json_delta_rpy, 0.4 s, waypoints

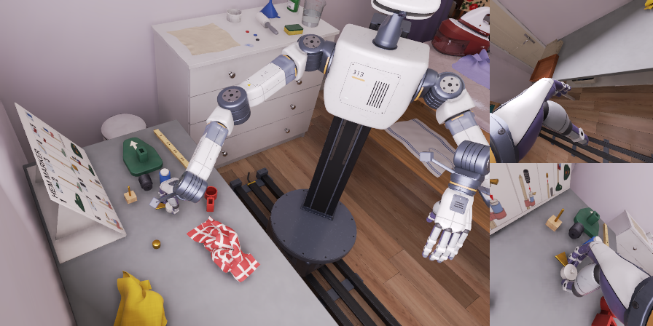R 625 -465 16, -2 -1 -100, -54 -84 2, 32, tips 16 23 124, 24 70 125, 6 71 125, -10 43 56, -22 42 51. L 570 256 244, 0 0 -100, -100 0 0, 96, tips 15 12 123, 21 -106 124, 4 -106 125, -13 -107 122, -28 -104 102. Base. Camera 1274 -51 991, -68 -20 -70, -37 92 10

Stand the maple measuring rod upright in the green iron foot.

{"right": {"position": {"x": 0.1, "y": 0.1, "z": 3.0}, "rotation": {"roll": 0.1, "pitch": 0.0, "yaw": 0.6}, "grip": 0.51, "thumb": {"thumb_x": 0.0, "thumb_y": -9.0, "thumb_z": 0.0}, "index": {"index_x": -0.1, "index_y": 8.6, "index_z": -0.1}, "middle": {"middle_x": 0.0, "middle_y": 9.0, "middle_z": 0.0}, "ring": {"ring_x": 0.0, "ring_y": -2.3, "ring_z": 6.4}, "little": {"little_x": 0.0, "little_y": -1.2, "little_z": 4.2}}, "left": {"position": {"x": 0.1, "y": 0.0, "z": 0.0}}, "base": {"forward": 0.1, "left": 0.2, "turn_left": 0.0}}
